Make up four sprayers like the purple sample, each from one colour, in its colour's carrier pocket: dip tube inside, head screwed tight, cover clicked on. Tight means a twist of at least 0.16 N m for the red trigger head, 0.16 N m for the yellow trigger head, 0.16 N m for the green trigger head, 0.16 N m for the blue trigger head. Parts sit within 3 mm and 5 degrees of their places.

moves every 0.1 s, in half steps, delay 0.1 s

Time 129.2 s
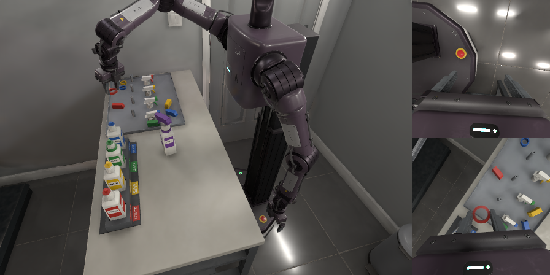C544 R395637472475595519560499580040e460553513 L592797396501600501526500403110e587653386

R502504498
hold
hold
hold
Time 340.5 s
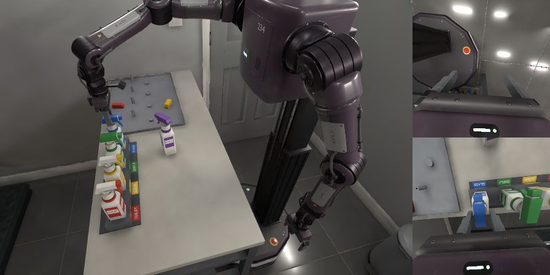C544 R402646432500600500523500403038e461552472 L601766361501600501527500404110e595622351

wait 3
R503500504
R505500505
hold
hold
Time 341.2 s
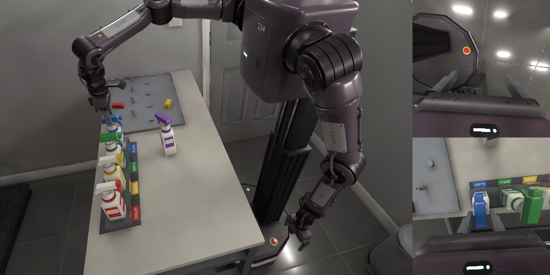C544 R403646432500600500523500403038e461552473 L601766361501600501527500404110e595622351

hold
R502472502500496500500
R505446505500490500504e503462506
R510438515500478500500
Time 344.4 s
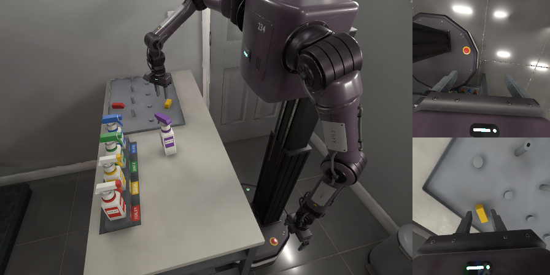C544 R443673515500600500409500541042e497558539 L601766362501600500527500404110e596622351

R511538518500476500500
R505520505
R504506499
hold
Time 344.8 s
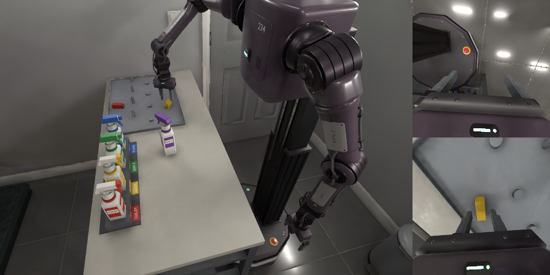C544 R446682521500600500402500521042e497560538 L601766361501600501527500404110e596622351

hold
hold
hold
R501496496
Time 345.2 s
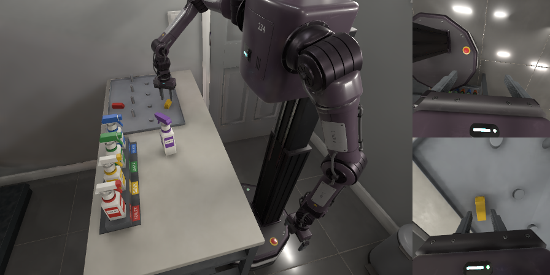C544 R446682521500600500402500522042e497560538 L601766361501600500527500404110e596622351

hold
hold
R502498498
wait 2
R502512500
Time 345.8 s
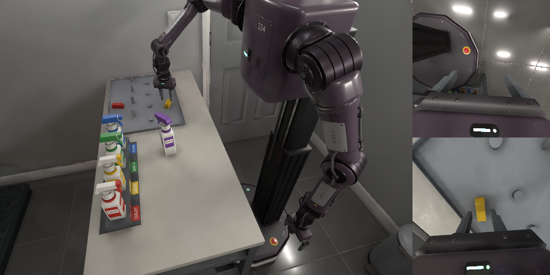C544 R446682521500600500402500522042e497560538 L601766361501600500527500404110e596622351

R504526499
R504532499
R502530498500500500460
R502520500500500500460
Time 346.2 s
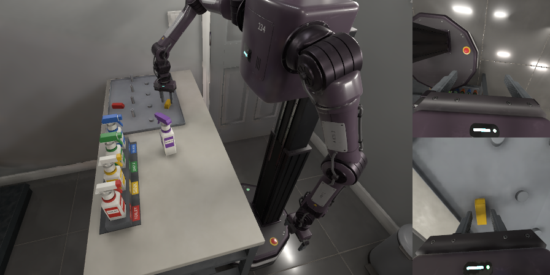C544 R446687521500600500402500522042e494562536 L601766361501600500527500404110e596622351

R502510500500498500460
hold
R504498497
R504498497500502502469
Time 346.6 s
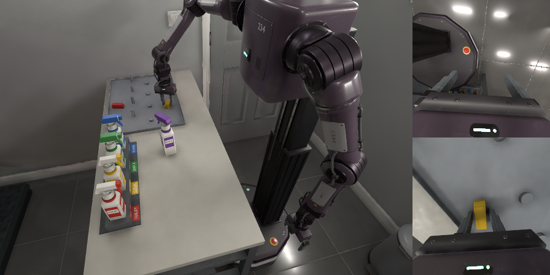C544 R446690521501600500402501521031e492563535 L601766361501600500527500404110e596622351

hold
R502498500500500500500
hold
hold
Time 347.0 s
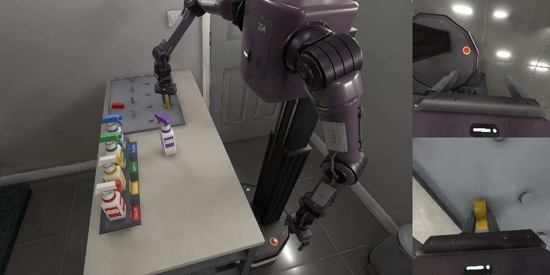C544 R446690521500600500402500522023e493563535 L601766361501600500527500404110e596622351

R502498498
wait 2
R499472496500504500500
R496444490500510500500
R487424470500522500500
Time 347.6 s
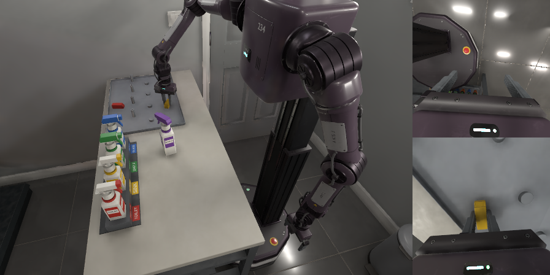C544 R446686520500600500403500524023e495561537 L601766361501600500527500404110e596622351

R475416447500534500500
R462418427502546500500
R456424414500558498500
R453428410500570500500
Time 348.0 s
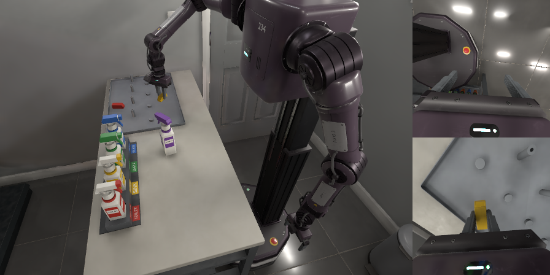C544 R440671511500600500411500546023e495558537 L601766361501600500527500404110e596622351

R453430412500578500500
R458432414500584500500
R460434417500586500500
R458434416500584500500e449484446
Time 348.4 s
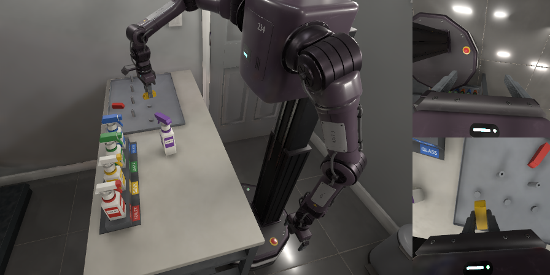C544 R429655491500600500452500588023e485557529 L601766361501600500527500404110e596622351

R455432410500580500500e444464430 Le497500505
R453430408500572500500e447446422
R453430410500562500500e451440411
R458438418502546500500e461448413
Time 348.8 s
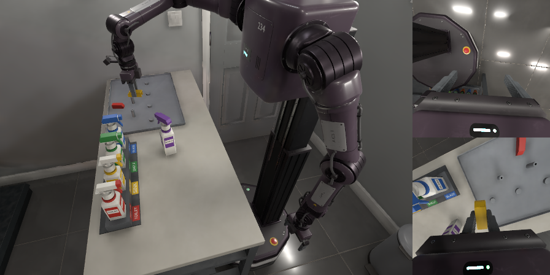C544 R418641472500600500511500599023e473549515 L601766362501600501527500404110e596622351

R464452429500532500500e471464422
R476480449500522500500
R485502468500514500500
R494508487
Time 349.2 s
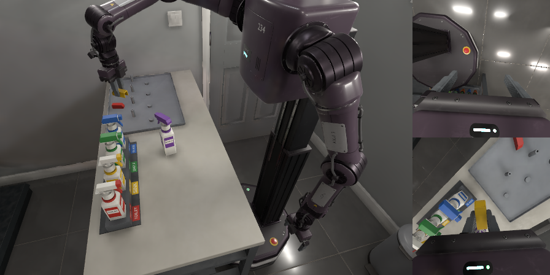C544 R410631456500600500537500593023e466541499 L601766361501600501527500404110e596622351

R500502498498502502500
hold
hold
R502498500
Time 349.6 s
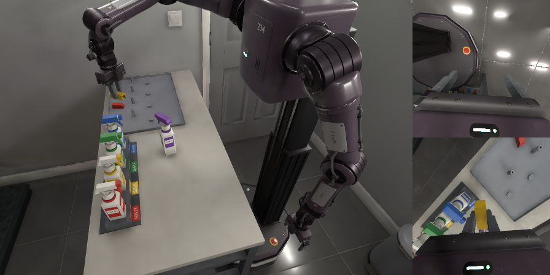C544 R408632455500600500541500591023e466542497 L601766361501600501527500404110e596622351

hold
B500499503
B499497512
B498494525
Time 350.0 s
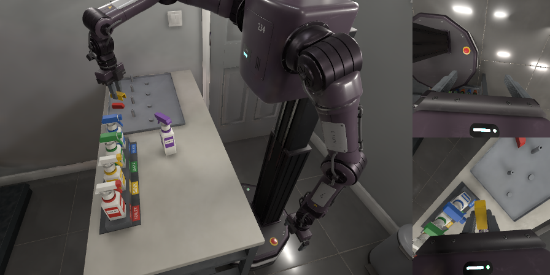C544 R408632453500600500540500592023e465542496 L601766362501600501527500404110e597622352

B497490537
B496487548
B495484557
B495482565
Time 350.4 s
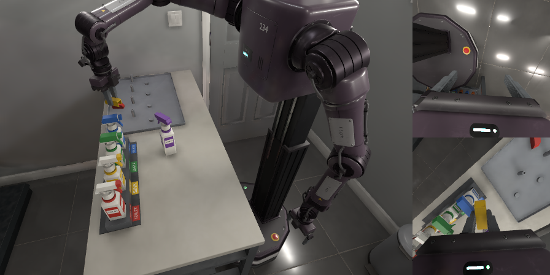C544 R406632438500600500528500596023e455542487 L609766371501600501539500408110e607622363

B495481570
B495480573
B495480573
B495481571
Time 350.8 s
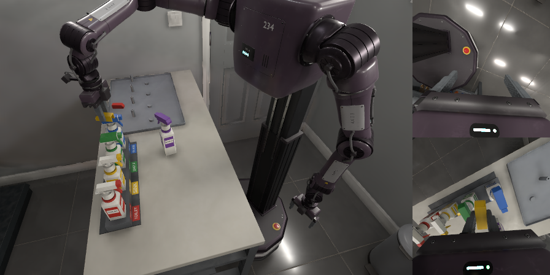C544 R406632415500600500509500600023e446542474 L618766388501600501556500417110e617622377

B495482567
B495484561
B496486552
B497489542
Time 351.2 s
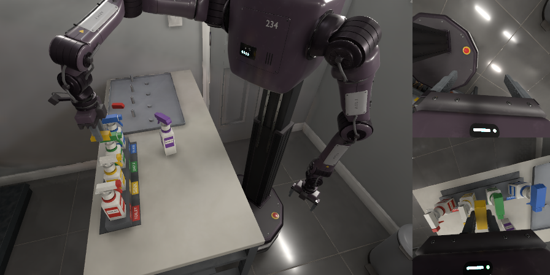C544 R412632387500600500486500599023e438542452 L625766410501600501573500432110e626622400

B497492530
B498495518
hold
hold
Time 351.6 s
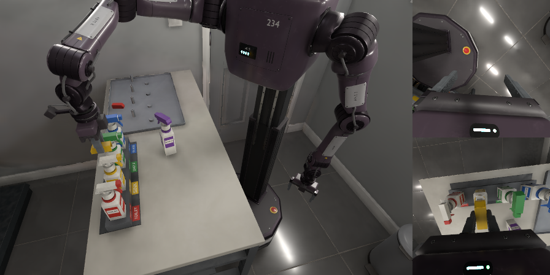C544 R416632378500600500478500598023e436542446 L626766418501600501579500438110e628622407

R502510501 B500500500
R504522502
R504526502
R504520502
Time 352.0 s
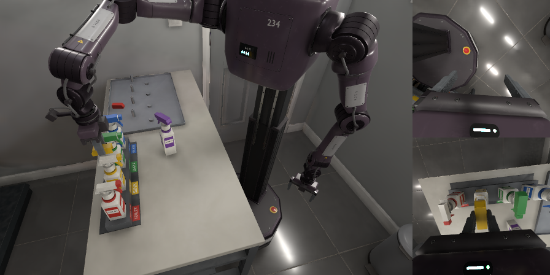C544 R416635378500600500478500598023e436543446 L626766418501600501579500438110e628622407

R502510501
hold
hold
hold
R501504503502502501500
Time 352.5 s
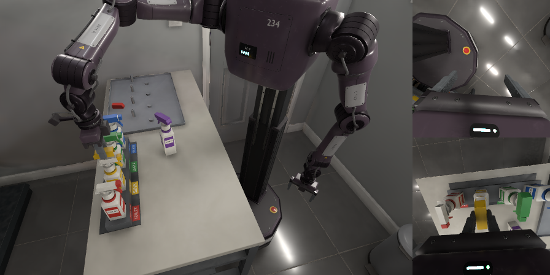C544 R416638378500600500478500598023e436545446 L626766418501600501579500438110e628622407

R501510503503502499500
R501512503501502498500
R502510501
R502512501
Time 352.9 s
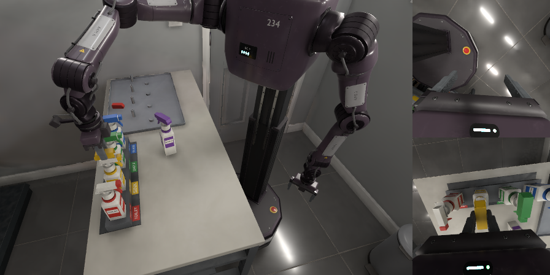C544 R416640378501600501479499598023e436546445 L626766418501600501579500438110e628622407

R503514504
R503516504
R502516501
R502514501
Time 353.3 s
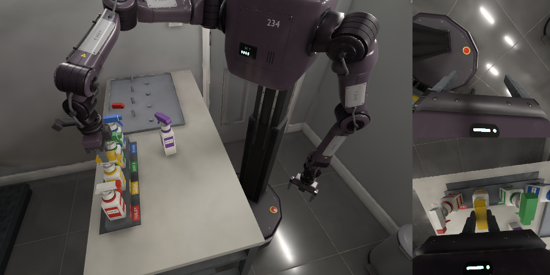C544 R416644378501600501480499598023e436548444 L626766418501600501579500438110e628622407

R501512503
R501510503
R502508501
hold
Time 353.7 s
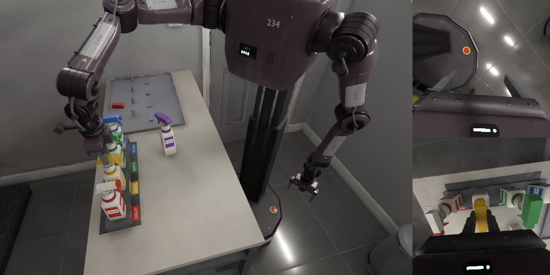C544 R416646378501600501480499598023e436549443 L626766418501600501579500438110e628622407

hold
hold
R501500503
R503496504498498499500
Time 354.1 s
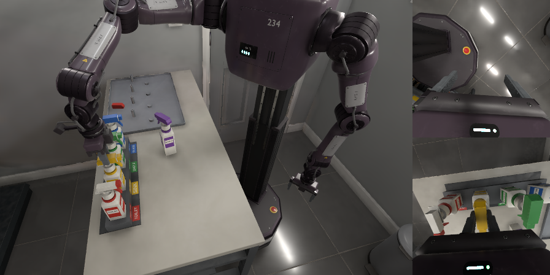C544 R416646378500600501479499598023e436549443 L626766418501600501579500438110e628622407

R504492502
R502490501
hold
hold
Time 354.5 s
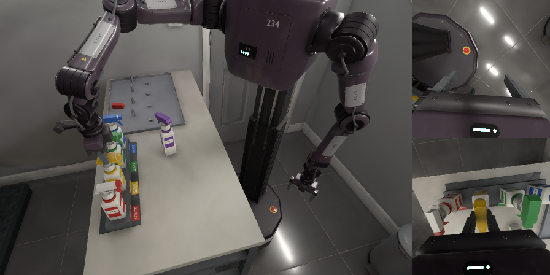C544 R416645378501600501479500598023e436549444 L626766418501600501579500438110e628622407

hold
hold
R503502499
R504506500
hold
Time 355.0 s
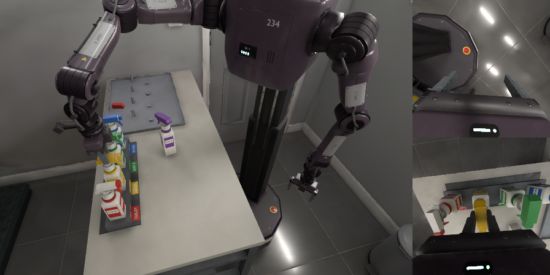C544 R416645378501600501479499598023e436549444 L626766418501600501579500438110e628622407

hold
R502498501
hold
R502498501500502500515
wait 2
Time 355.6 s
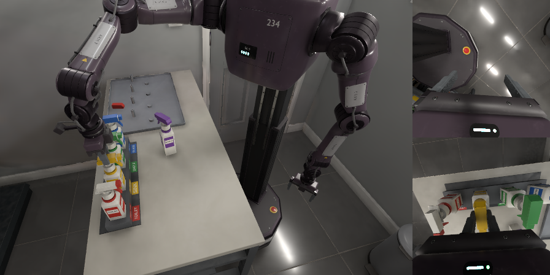C544 R416646378500600501479499598023e436549443 L626766418501600501579500438110e628622407

hold
hold
hold
hold
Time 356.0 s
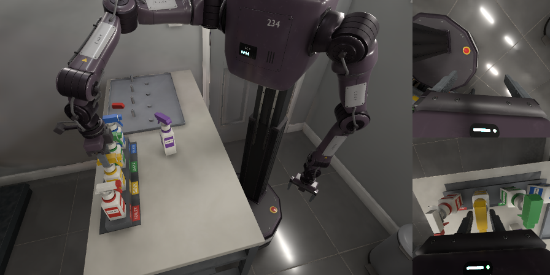C544 R416646378501600501479499598038e436549444 L626766418501600501579500438110e628622407

hold
hold
hold
R503500504
R502500505
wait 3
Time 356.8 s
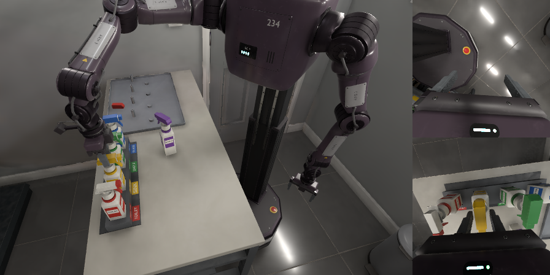C544 R416646379501600501479499598038e436549444 L626766418501600501579500438110e628622407

R502474501
R499448506498504499504
R491442522498512499500
R478448543500520500500
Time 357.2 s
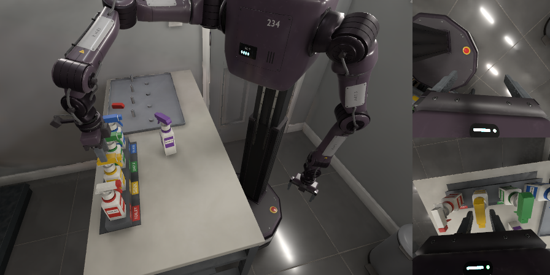C544 R415639379501600500482500598038e436547446 L626766418501600501579500438110e628622407

R459462571500530500500
R445478593500540500500e485492573
R439490606500548500500e488496579
R438496612500556500500
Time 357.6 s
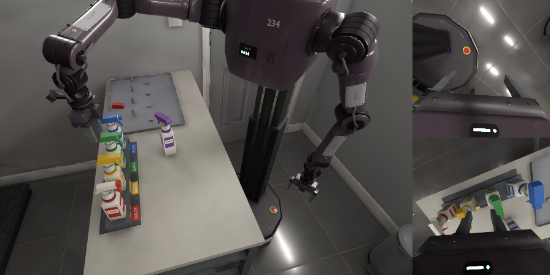C544 R405632396501600500508500600042e433543460 L626766418501600501579500438110e628622407

R441500616502566501500
R445500611502574501500
R451502608500580500500
R458508604500584500500
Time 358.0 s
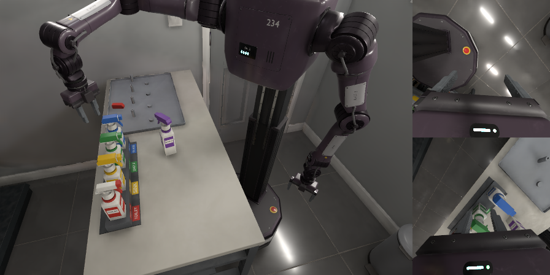C544 R392632422500600500558500582042e432546479 L626766418501600501579500438110e628622407

R463512598502584501500
R468516592502584501500
R474522590500584500500
R478526587500584500500e514510543
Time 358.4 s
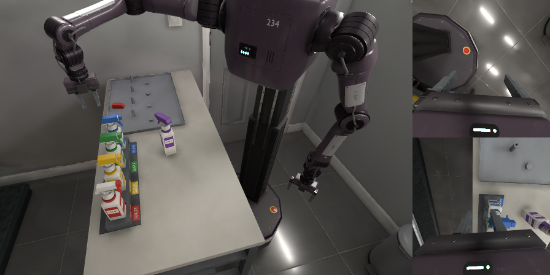C544 R384636443500600500596500529042e435550492 L626766418501600501579500438110e628622407

R480530587502584501500e512508538
R483534586502584501500
R486542589500584500500
R485546591500582500500
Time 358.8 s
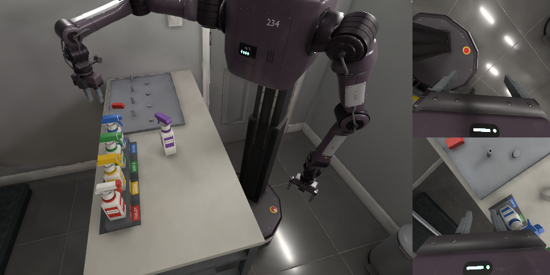C544 R379645466500600500590500457042e439554503 L626766418501600501579500438110e628622407

R488552597500582500500
R490558603499582502500
R492560606499576502500
R495560610500568500500
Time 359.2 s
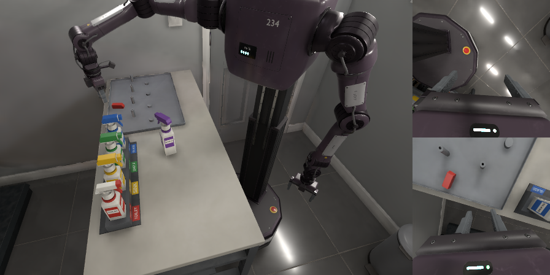C544 R376658489500600500548500412042e441557507 L626766418501600501579500438110e628622406

R496562608500558500500
R498562605502548501500
R498560591501540503500
R500558574499532502500
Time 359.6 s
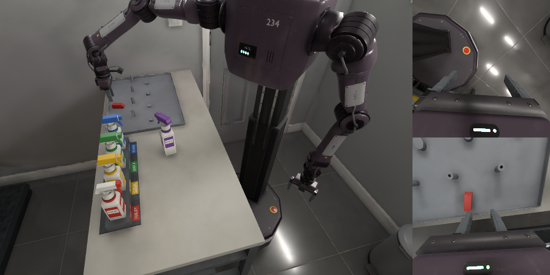C544 R376671510500600500514500401042e441560506 L626766418501600501579500438110e628622406

R501550546500520500500
R501538521502512501500
R502520505
hold
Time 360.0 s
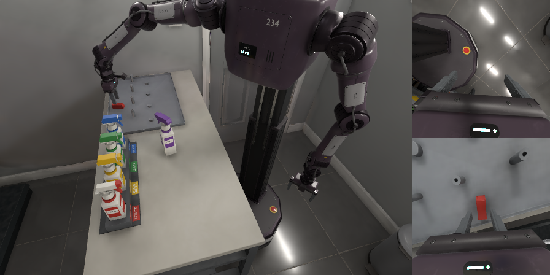C544 R375682518500600500499500400042e439569501 L626766418501600501579500438110e628622406

R503498499499500502500
hold
hold
hold
hold
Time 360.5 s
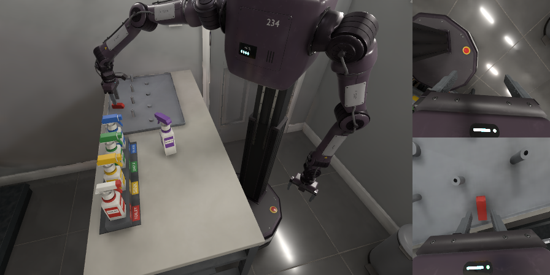C544 R375682518500600500499500400042e439569501 L626766418501600501579500438110e628622406

R504496497
hold
hold
hold
R505512498
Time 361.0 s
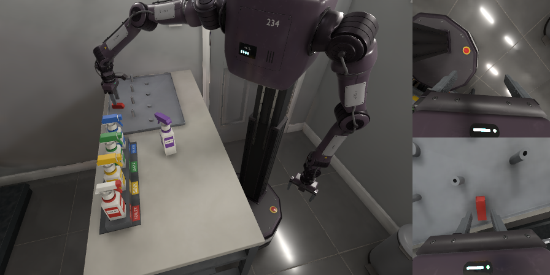C544 R375682518500600500499500400042e439568501 L626766418501600501579500438110e628622406

R505526498500498500500
R504532497
R503530499500500500460
R504520500500500500460
